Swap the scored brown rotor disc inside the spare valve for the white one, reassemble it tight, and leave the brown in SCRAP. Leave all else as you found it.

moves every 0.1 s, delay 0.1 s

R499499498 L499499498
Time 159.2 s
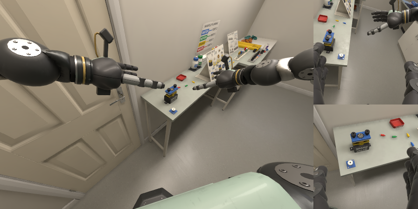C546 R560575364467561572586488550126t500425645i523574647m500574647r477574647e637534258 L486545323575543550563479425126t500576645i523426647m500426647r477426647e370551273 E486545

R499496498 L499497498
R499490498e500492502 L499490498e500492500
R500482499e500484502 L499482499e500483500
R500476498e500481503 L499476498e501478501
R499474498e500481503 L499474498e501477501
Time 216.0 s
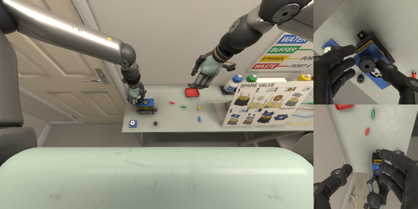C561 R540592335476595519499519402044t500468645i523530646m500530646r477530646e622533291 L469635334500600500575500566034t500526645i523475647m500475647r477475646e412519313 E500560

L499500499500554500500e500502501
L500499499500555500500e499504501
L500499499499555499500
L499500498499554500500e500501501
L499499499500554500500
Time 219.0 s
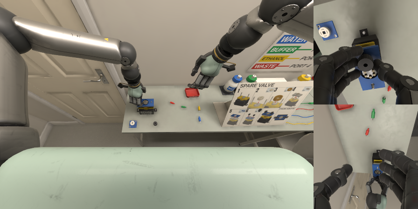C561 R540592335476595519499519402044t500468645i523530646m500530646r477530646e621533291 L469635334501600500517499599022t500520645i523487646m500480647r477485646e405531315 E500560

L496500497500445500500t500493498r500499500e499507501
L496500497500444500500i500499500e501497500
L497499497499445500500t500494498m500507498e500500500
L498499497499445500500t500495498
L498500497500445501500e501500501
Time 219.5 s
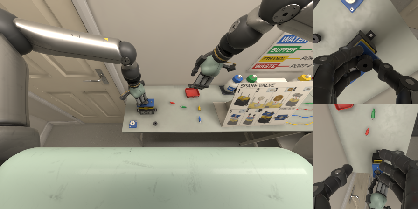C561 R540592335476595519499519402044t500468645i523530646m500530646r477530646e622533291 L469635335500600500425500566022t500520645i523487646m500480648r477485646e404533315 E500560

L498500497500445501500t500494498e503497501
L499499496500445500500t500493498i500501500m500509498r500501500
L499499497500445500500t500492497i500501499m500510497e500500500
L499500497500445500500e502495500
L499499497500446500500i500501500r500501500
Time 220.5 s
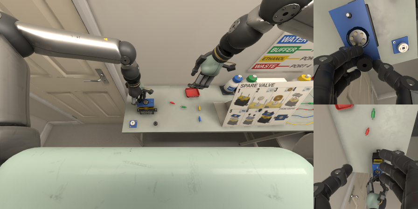C561 R540592335476595519499519402044t500468645i523530646m500530646r477530646e622533291 L469635334500600500464500407024t500520645i523487645m500478648r477485646e405533315 E500560

L499499499500553500500t500502500i500498500r500498500
L499499499500554500500t500505500i500494500m500496499r500494500
L499499499500554500500t500506500i500491501r500492501
L499500499500554500500i500492501m500498499
L499500499500554500500i500494501
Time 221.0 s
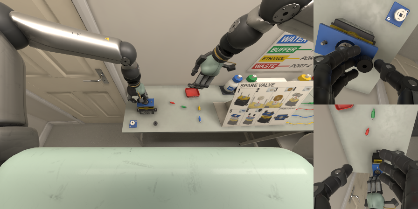C561 R540592335476595519499519402044t500468645i523530646m500530646r477530646e622533291 L469635334500600500404500474031t500524645i523481646m500475647r477480646e407528315 E500560

L499499499500555500500r500498500
L499499499499554500500e506491500
L499499498499554500500
L500499499500554499500e507489499
L500500499500554499500
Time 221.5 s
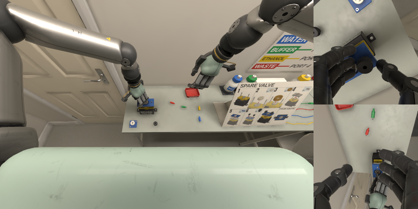C561 R540592335476595519499519402044t500468645i523530646m500530646r477530646e622533291 L469635334499600500427500569035t500527645i523475646m500474647r477476646e409524314 E500560

L499499499500553500500
L499499498500554500500e507488498
L499499498500554500500e506492499
L499499499500554500500e501500500
L499499499500554499500e499505501
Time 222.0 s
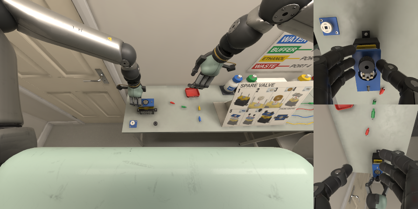C561 R540592335476595519499519402044t500468645i523530646m500530646r477530646e622533291 L469635334500600500522500598035t500527645i523475646m500474647r477475646e412518313 E500560

L499500499500554499500
L499499499500554500500e501501501
L499499499500555500500
L500499499500554500500e500502501
L500499499500554500500e499504501
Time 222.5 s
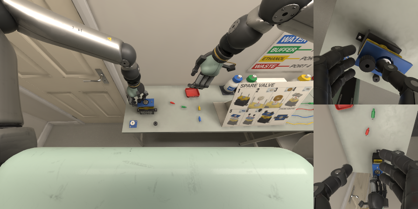C561 R540592335476595519499519402044t500468645i523530646m500530646r477530646e622533291 L469635334500600500595500532035t500527645i523475646m500474647r477475646e412518313 E500560

L499500499500554500500
L499500499499555500500e500502501
L499499499499555500500
L499499499500554499500t500497500i500503500m500504499r500503500
L499499498500554499500t500496500i500505500m500506499r500505500
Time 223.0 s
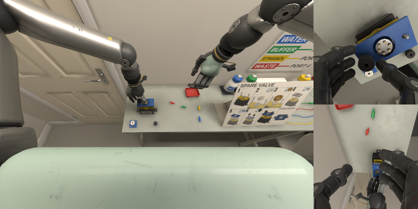C561 R540592335476595519499519402044t500468645i523530646m500530646r477530646e622533291 L469635334500600500576500435035t500527645i523475646m500474647r477475646e412519313 E500560

L499499498500541500500t500496500m500505500
L499500499500519500500t500496500i500505500m500504500r500505500
L500499499500505500500t500496500i500504500m500499500r500504500
Lt500498500i500499500m500501500r500500501
Lt500494498i500502499m500505499r500502499
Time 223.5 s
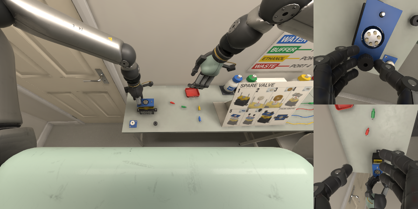C561 R540592335476595519499519402044t500468645i523530646m500530646r477530646e622533291 L469635334500600500527500404025t500522645i523482646m500479647r477482646e414516313 E500560

Lt500486495i500506498m500509498r500506498
L499500499500496500500t500488495
L499499499500477500500t500488495i500506498m500510497r500506498
L499499500501456500500t500488496i500504499m500512497r500504499
L499499501501447500500t500487495i500504499m500513496r500504499
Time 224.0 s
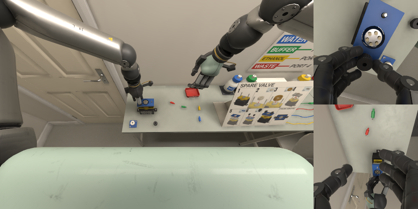C561 R540592335476595519499519402044t500468645i523530646m500530646r477530646e622533291 L469635334500600500541500409021t500518644i523487645m500479647r477487645e414517313 E500560

L499499501500445500500t500485494
L498499501500445500500t500483493i500503499m500514496r500503499e495511502
L498499501501446500500
L497499501501445501500t500484494m500513496
L496499501501445501500t500486495i500500501m500512496r500499500
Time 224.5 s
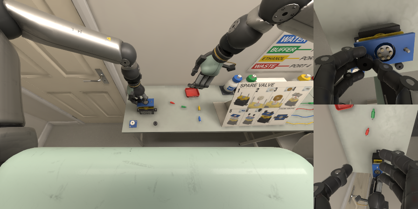C561 R540592336476595519499519402044t500468645i523530646m500530646r477530646e621533291 L469635334500600500599500486021t500518644i523492643m500480647r477492643e409523314 E500560

L496500500501445500500t500489496i500498501m500511497r500498501e495510501
L496499500500446500500t500490496i500497501m500510497r500497501e496509501
L495499499500446500500t500492497i500497501m500509497r500497501e497511501
L495500499500445501500t500493498i500497501m500508498r500497501e496511501
L496500498500446501500e496509501
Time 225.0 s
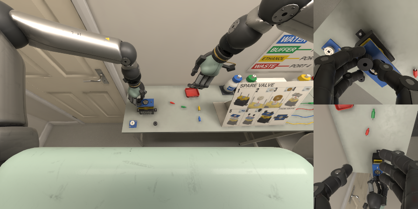C561 R539592335476595519499519402044t500468645i523530646m500530646r477530646e621533291 L469635334501600500563500578021t500519644i523490644m500480647r477490644e406529315 E500560

L496499498500445501500t500490497i500500501m500509498r500499501
L496500498500445501500
L496500497500446500500t500490497m500508497
L496500497500446500500t500492498i500499500e501500500
L496500496500446501500t500495498i500498500m500507498r500498500e502494500
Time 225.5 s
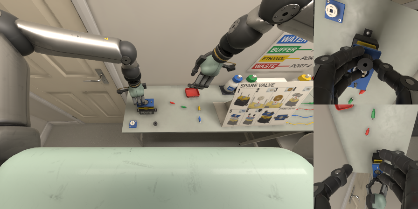C561 R540592335476595519499519402044t500468645i523530646m500530646r477530646e621533291 L469635335500600500466500594022t500519645i523489646m500480647r477488645e404534315 E500560

L497500496500446501500t500497498i500497500m500506498e501503501
L497500496500446500500t500498499r500497500e499503500
L497500496499445500500t500496498r500499500e501498500
L498500496499445500500t500492498i500501500m500508498r500501500e502503501
L498500496500445501500t500487496i500504499m500511497r500505499e499504501
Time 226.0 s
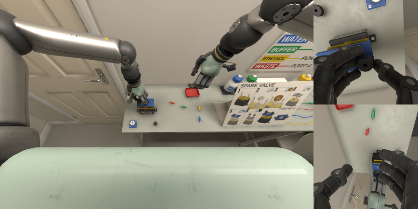C561 R540592335476595519498519402044t500468645i523530646m500530646r477530646e622533290 L469634335500600500402500519023t500520645i523486646m500479647r477486645e405533314 E500560

L499499496500445500500t500483494i500506498m500513496r500507498e501498500
L500499497500446500500t500486494r500505498e500499500
L501500497500446500500t500491496i500502499m500510497r500501499
L501499498500446500500t500497499i500498501m500504499r500498501
L501499498500453500500t500501500i500497501m500501500r500497501e503498501
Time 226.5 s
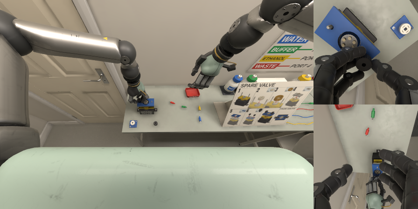C561 R540591335476595519499519402044t500468645i523530646m500530646r477530646e622533291 L468634334500600500426500433021t500517644i523491644m500478647r477492644e404534315 E500560

L501500499500491500500t500501500i500496501m500499500r500497501e508488501
L501500499500531500500t500501500r500497501
L500499499500549500500t500501500i500497501m500499500r500497501e505490500
L499499499500552500500t500503500i500496500m500497500r500496500
L499500499500553500500t500507500i500490501m500495500r500490501
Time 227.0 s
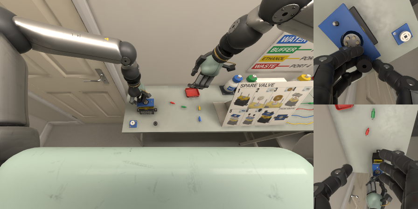C561 R540592335476595519499519402044t500468645i523530646m500530646r477530646e622533291 L469635334500600500430500429025t500520645i523487645m500477648r477487645e406531315 E500560

L499499499500554500500t500508500i500490501m500497499r500490501
L499499499499552500500t500505500m500500499r500492501
L499499498499552500500t500502500r500495501
L499499499500553499500i500498500
L499499499500553499500m500501500e507491499
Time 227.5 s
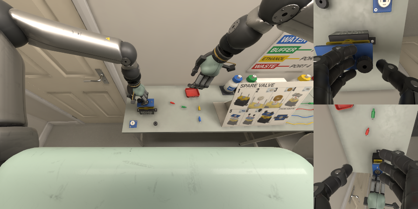C561 R540592335476595519499519402044t500468645i523530646m500530646r477530646e622533291 L469635334499600500402500521035t500527645i523477646m500474647r477477646e408527314 E500560

L499500498500553500500
L500499499500552500500e508489499
L499499499500553500500
L499499499500552500500
L499500498500553500500e508490499
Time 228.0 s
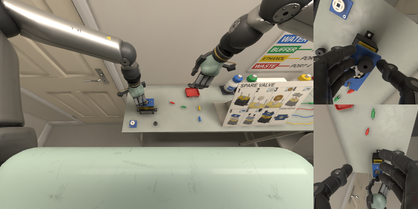C561 R540592335476595519499519402044t500468645i523530646m500530646r477530646e622533291 L469634334500600500464500593035t500527645i523476646m500475647r477475647e411521314 E500560

L499500499500553499500
L499499499500553499500e500500500
L500499499500553500500e498506502
L499499499500552500500
L499499499500553500500t500499500i500501500m500502500r500502500e500502501
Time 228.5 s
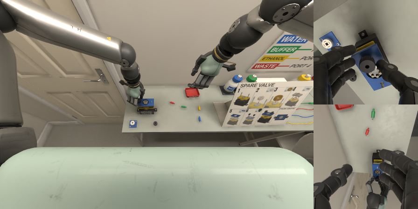C561 R540592335476595519499519402044t500468645i523530646m500530646r477530646e622533291 L469635334500600500560500580035t500527645i523476646m500475647r477475647e412519313 E500560

L499499499500553500500t500495500i500504500m500505500r500505500
L499500499500549500500m500505500
L499499499500531500500t500495500i500504500m500505500r500505500
Lt500501500i500504500m500505500r500504500
L499500498t500499500i500501500m500501500r500501500
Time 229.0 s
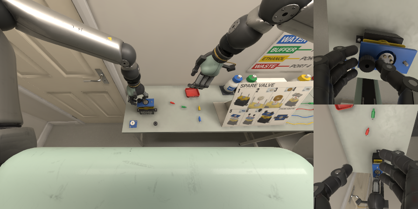C561 R540592335476595519499519402044t500468645i523530646m500530646r477530646e622533291 L469635334500600500600500507026t500524645i523479646m500480647r477480647e413517313 E500560

Lt500491497i500503499m500504498r500503498
Lt500479492i500508497m500509496r500509497
Lt500470485i500514495m500515494r500514494
L498499499500488500500m500516494
L497499499500467500500t500473487i500508497m500520493r500508497
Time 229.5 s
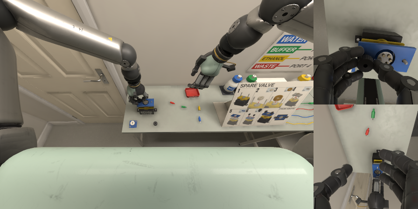C561 R540592335476595519498519402044t500468645i523530646m500530646r477530646e621533291 L469635334500600500600500508021t500518643i523491643m500480646r477492642e413517313 E500560

L496498499500452500500t500476489i500503499r500503500
L495498498500447500500t500479491i500500501r500501501
L495499498500446500500t500481492i500498501m500520493r500498501e493510501
L496499497500447501500t500484494i500497502m500515496r500497502
L496499497500446501500t500487495i500496502m500513496r500495502
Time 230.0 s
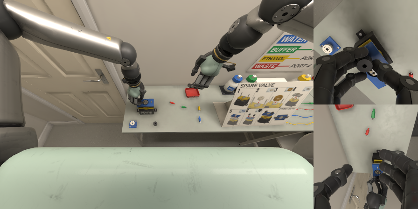C561 R540592335476595519499519402044t500468645i523530646m500530646r477530646e621533291 L469635334500600500556500583021t500518644i523494642m500480647r477496642e410522314 E500560

L496499497501446500500t500488496i500495502m500512497r500495502
L496499497501446500500t500490496i500495501m500510497e496511501
L497499497500447500500t500492497i500496501r500496501e497509501
L497499497500447500500t500492497i500497501m500511497r500497501
L497499497500446500500
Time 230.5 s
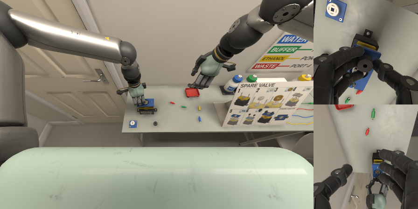C561 R540592335476595519499519402044t500468645i523530646m500530646r477530646e622533291 L469634334500600500461500592022t500519645i523488644m500480647r477490644e407528314 E500560

L498499497500446501500t500489496i500501500m500513496r500501500e498511502
L498499497500446501500t500488496
L498500497500447500500i500502500m500514496r500502500e499508501
L498499497500447500500e499503500
L499499497500447500500t500489496m500513496e501498500
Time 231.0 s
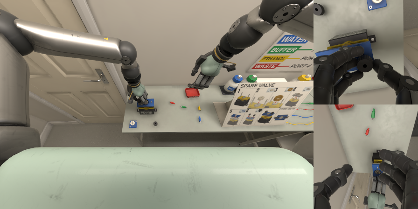C561 R540592335476595519499519402044t500468645i523530646m500530646r477530646e622533290 L469635334500600500401500517021t500519644i523488645m500480647r477490644e405533315 E500560

L499499497500446500500t500492497i500499500m500511497r500499500
L499499498500446500500t500494498i500498500m500510497e500506501
L499500499500447500500t500496499i500497501m500509498r500497501e501497500
L499500499500448500500t500497499
L500499498500448500500m500510497e501505501
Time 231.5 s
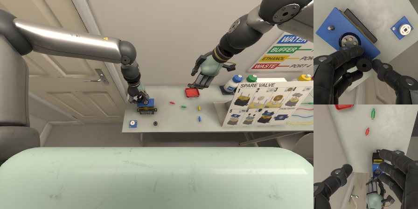C561 R540592335476595519499519402044t500468645i523530646m500530646r477530646e622533291 L469634334500600500433500426022t500518645i523487645m500479647r477489645e405533315 E500560

L499497499500460500500
L499491499500480500500i500499500
L499487498m500511497
L500485499t500496499e503486498
L499488499m500510497r500499500e503486498
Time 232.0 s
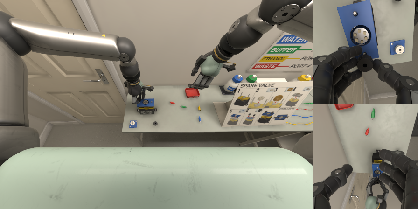C561 R540592335476595519499519402044t500468645i523530646m500530646r477530646e622533291 L469631334500600499474500403022t500520645i523485646m500480647r477488645e404533314 E500560

hold
hold
hold
L502500491500520500500
L504500482500540500500
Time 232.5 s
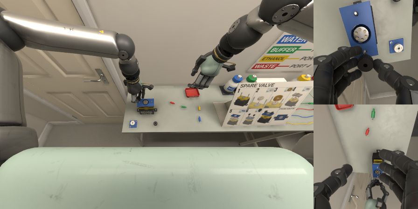C561 R540592335476595519499519402044t500468645i523530646m500530646r477530646e622533291 L469629334500600499471500404022t500520645i523485646m500480647r477487645e404529314 E500560

L504500478500546500500t500494498m500510497e505492500
L504500478500546500500t500493498i500501500r500501500e506492500
L505500479500547500500t500492498m500511497e505492500
L504500480500546499500i500502500r500502500e506494500
L504500480499546499500e506493500
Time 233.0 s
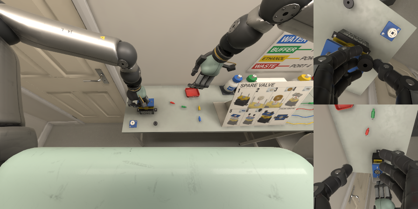C561 R540592335476595519499519402044t500468645i523530646m500530646r477530646e622533291 L472629323500600500408500462022t500520645i523486646m500480647r477488645e406525314 E500560

L504501479500547500500t500494498i500501500m500509497r500501500
L504503479500547500500t500496499i500499500r500499500
L504504481499546500500t500497499i500498500m500508497r500498500
L504508482499546500500t500498499i500497501m500507498r500497501e510501504
L503513484500546499500t500498499m500506498e511502504
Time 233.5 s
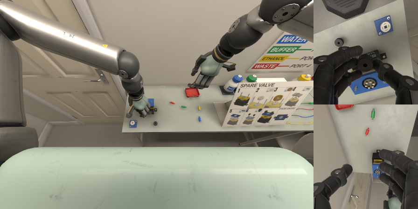C561 R540592336476595519499519402044t500468645i523530646m500530646r477530646e622533291 L474631313500600500412500548022t500520645i523486646m500480647r477487645e410523314 E500560

L502521488500546499500t500497499e511509506
L501530491500546500500t500495499i500500499m500509498r500501500e514516508
L500539495500545500500t500494498i500501499e513524510
L500544497500541499500m500509497e513529509
L499540498500527499500m500507498
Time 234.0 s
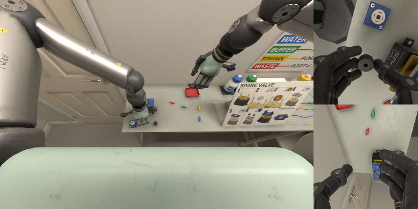C561 R540592336476595519498519402044t500468645i523530646m500530646r477530646e621533291 L476648308500600500479500598022t500521645i523485645m500481648r477487646e417530318 E500560

L499532499500513500500e502530505
L499521499t500495499e497527503
L499515498m500508498e496521501
L499511499501500499500m500508497
L499508499
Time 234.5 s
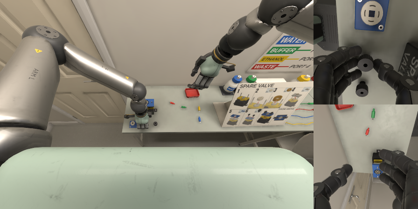C561 R540592335476595519499519402044t500468645i523530646m500530646r477530646e622533291 L476662308500600499497500600022t500520645i523485645m500480648r477487646e419544321 E500560

L500503499t500496499i500499501m500507498r500499500
Lt500497499m500506498
hold
L499500499r500499500
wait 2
Lt500498499m500503499
Lt500501500m500501500
Li500499500m500499500
Lt500501500r500499500
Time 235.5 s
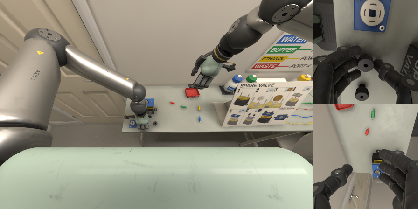C561 R540592336476595519499519402044t500468645i523530646m500530646r477530646e622533291 L475664308500600500497500600025t500522645i523483646m500479647r477486646e419546321 E500560

Lt500501500i500498500m500499500r500498500
Lt500502500i500498500m500499500r500498500
Lt500505500i500494500m500495500r500494500
Lt500507499i500491500m500493499r500490500
Li500492500r500490500
hold
Lm500499500
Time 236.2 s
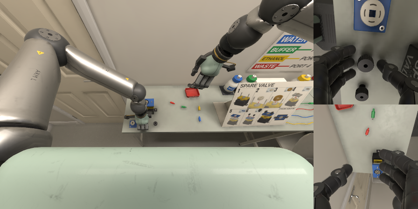C561 R540592335476595519499519402044t500468645i523530646m500530646r477530646e622533291 L475664308500600500497500600038t500528645i523474647m500473647r477475646e419546321 E500560

hold
L499490499
L499475499
L499461499
L499452499
